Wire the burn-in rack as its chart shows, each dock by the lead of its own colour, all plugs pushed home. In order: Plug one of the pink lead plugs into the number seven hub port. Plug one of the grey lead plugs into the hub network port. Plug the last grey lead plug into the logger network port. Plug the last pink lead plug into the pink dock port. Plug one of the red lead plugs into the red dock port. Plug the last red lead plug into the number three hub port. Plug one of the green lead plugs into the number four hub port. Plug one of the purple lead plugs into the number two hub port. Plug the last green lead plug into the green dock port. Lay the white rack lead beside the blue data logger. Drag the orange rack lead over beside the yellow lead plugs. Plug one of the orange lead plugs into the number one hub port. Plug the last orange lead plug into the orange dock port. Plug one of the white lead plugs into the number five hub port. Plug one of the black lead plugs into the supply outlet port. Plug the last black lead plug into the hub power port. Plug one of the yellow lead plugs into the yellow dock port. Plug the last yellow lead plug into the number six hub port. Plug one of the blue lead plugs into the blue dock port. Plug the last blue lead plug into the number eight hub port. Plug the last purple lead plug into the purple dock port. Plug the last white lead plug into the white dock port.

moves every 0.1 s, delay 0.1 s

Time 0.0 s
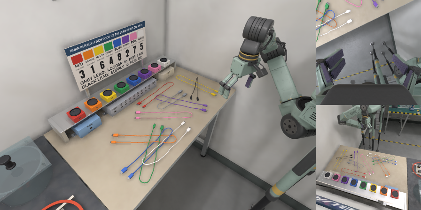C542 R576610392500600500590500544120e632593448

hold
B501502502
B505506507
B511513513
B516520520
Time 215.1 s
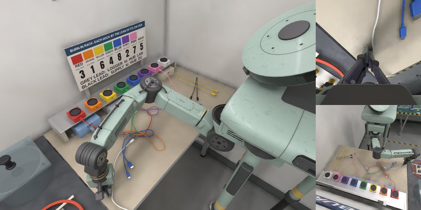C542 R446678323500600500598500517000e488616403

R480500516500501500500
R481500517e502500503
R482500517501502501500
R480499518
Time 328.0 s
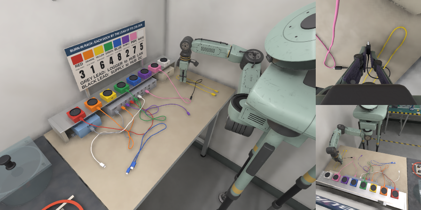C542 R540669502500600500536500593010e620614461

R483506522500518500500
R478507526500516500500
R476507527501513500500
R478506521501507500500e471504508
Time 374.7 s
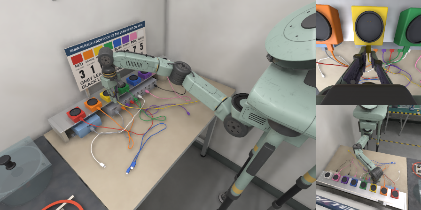C542 R439654435500600500563500577011e525620441

hold
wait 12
R497503502
R496503503
hold
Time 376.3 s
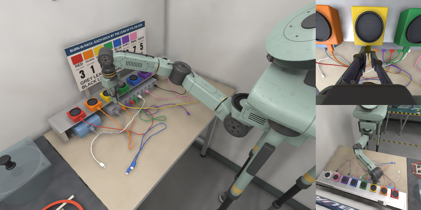C542 R439654435500600500564500577011e525620441

R495503503
hold
hold
hold
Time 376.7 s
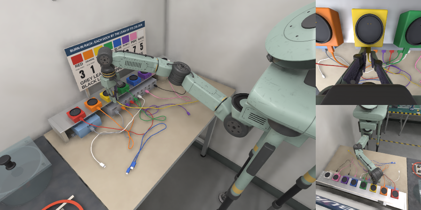C542 R438654435501600500564500577011e524620440

R497503502
R495503503
R494502503
R494503504
R494503504
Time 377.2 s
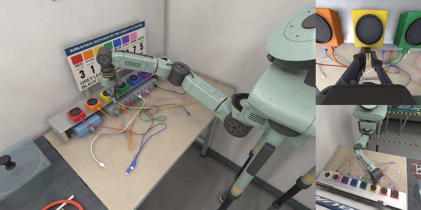C542 R438654435502600499564499577011e523620439

hold
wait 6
R495503503
R496503502e503497502
R497503501
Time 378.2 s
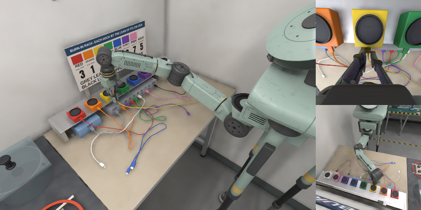C542 R438654435502600499564499577011e523620439

R499503501
R500502500
R501502499
R501502498
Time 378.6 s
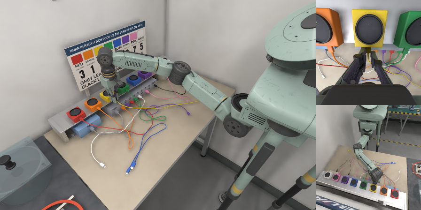C542 R438654435500600500564500577011e524619441

hold
hold
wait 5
R502502498499500499515
R502502498499500499513
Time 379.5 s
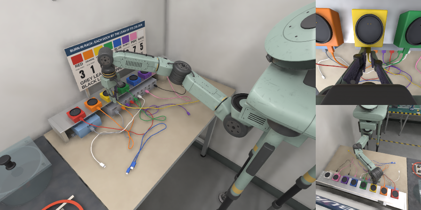C542 R438654435499600501564500577011e525619441

hold
R500500500
R500500500500500500500
R500500500
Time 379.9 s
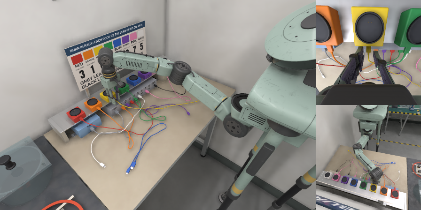C542 R439655435500600500564500577027e525619441

hold
hold
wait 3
R502488499
R506477498500501500500
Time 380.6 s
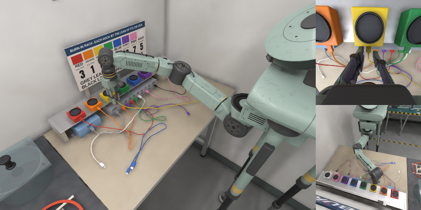C542 R439655435500600500564500577025e525619441

R519473500500507500500
R533478504500513500500e527487520
R540488508500516500500
R543496509500518500500
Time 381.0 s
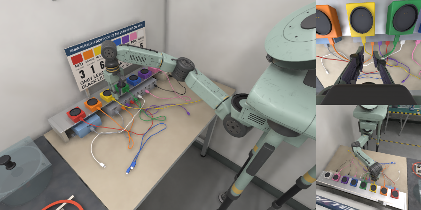C542 R446645435500600500571500571025e531615445

R542500509499518499500
R543501509499519499500e539497524
R545501509499519499500
R545501509499519499500
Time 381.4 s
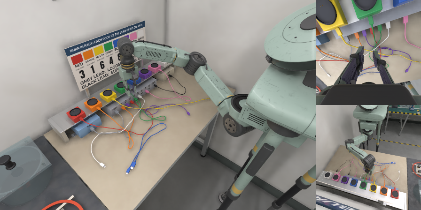C542 R462644438500600500585500553025e547613456

R545502510499519499500
R542502510500518499505e542497513
R542501509500518499500
R541500509499519499500
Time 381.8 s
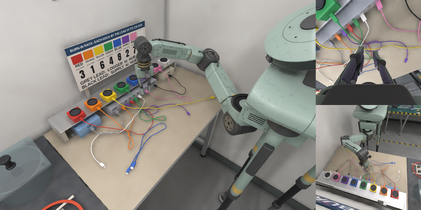C542 R482645442499600501597500525025e566613463

R541502511499519499497
R542504513499519499500
R544506513499519500500e548501503
R546508514500519500500
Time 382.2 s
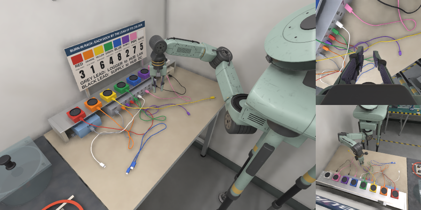C542 R500645446500600500600500498027e583613466

R547509514500518499500
R547510514499518499500
R547511515499519499500
R547510515500519499500e550506489
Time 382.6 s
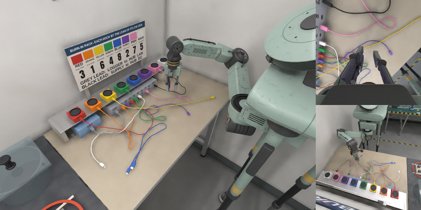C542 R519649452499600500596501471027e605615466

R546510514500518499500e552496481
R547511513499518499500e554491474
R545511514499518500500
R545510515500519500500
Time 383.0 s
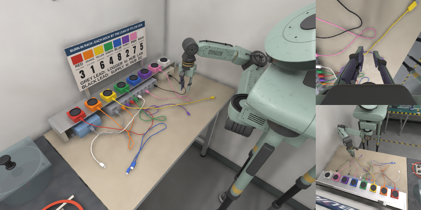C542 R539654457500600500585500447027e627615458

R543510515500518499500e539507477
R543511515500518499500
R545511515500519499500
R545512514500518500500e535500466
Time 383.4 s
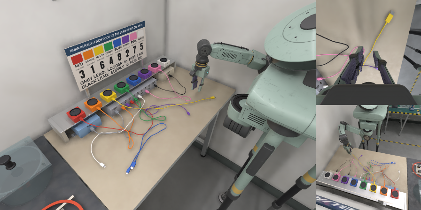C542 R556658463500600500570500428027e645618447

R543517513500518500500e532493463
R541521512500518499500
R531520509500514499500
R520516506500509500500
